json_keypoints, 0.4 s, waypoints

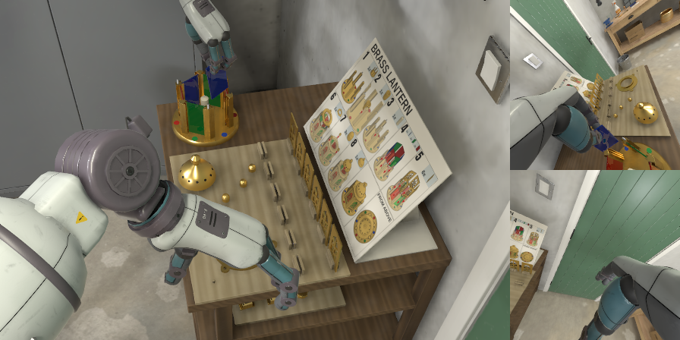R 492 -489 428, 0 -1 -100, 90 -44 0, 119, tips 21 -14 152, 30 130 154, 6 130 155. L 658 170 232, 13 0 -99, -39 92 -5, 0, tips 22 -48 153, 29 -66 153, 6 -65 154. Base. Camera 382 -878 1109, 22 62 -75, 95 -32 2
{"right": {"points": [492.1, -487.7, 548.2, 429.3, -457.8, 428.2, 554.0, -519.4, 428.2], "thumb": [21.3, -13.6, 151.9], "index": [29.9, 129.6, 153.6], "middle": [5.8, 130.3, 154.5]}, "left": {"points": [642.6, 170.3, 351.4, 653.7, 179.1, 231.8, 661.6, 160.7, 232.9], "thumb": [21.8, -47.8, 152.5], "index": [29.1, -65.8, 153.5], "middle": [5.9, -65.1, 154.2]}, "base": [0.0, 0.0, 0.000]}

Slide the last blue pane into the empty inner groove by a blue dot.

{"right": {"points": [491.9, -486.9, 548.3, 429.2, -457.1, 428.3, 553.9, -518.6, 428.4], "thumb": [21.2, -13.5, 151.9], "middle": [5.7, 130.2, 154.5]}, "left": {"points": [643.6, 171.5, 340.5, 653.7, 179.7, 220.8, 660.9, 161.0, 221.8], "thumb": [23.8, -69.1, 144.1], "index": [28.8, -53.9, 148.6], "middle": [6.5, -57.0, 150.0]}}
